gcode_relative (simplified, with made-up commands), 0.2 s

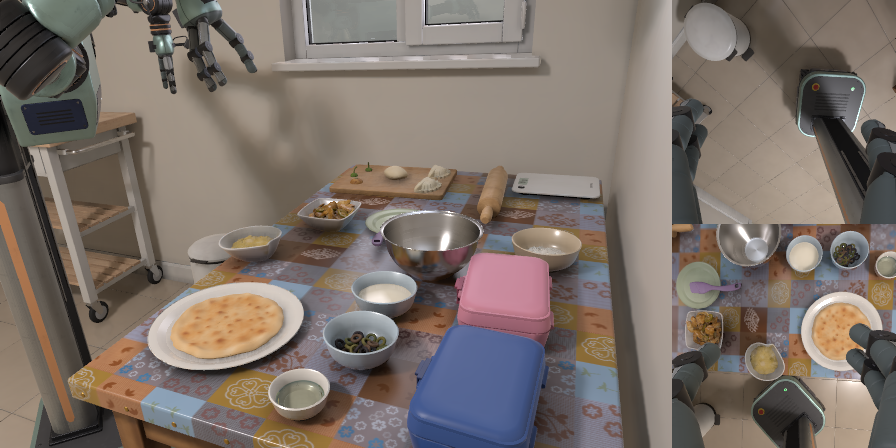R 375 -427 417, 34 -21 -92, -64 -76 -7, 108, tips 0 -63 146, 12 62 147, -12 62 147. L 313 326 321, 0 0 -100, 0 -100 0, 126, tips 0 75 145, 12 -74 147, -12 -74 147. Camera 211 -1360 508, 31 87 -39, 93 -36 -6

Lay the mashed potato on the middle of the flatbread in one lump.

T1 G91 G1 X14.3 Y13.8 Z-27.5 A5.1 B0.6 C-3.8 S92.7
T1 M100 (thumb) 0.0 3.7 0.8
T1 M100 (index) 0.0 -8.8 0.8
T1 M100 (middle) 0.0 -8.8 0.8
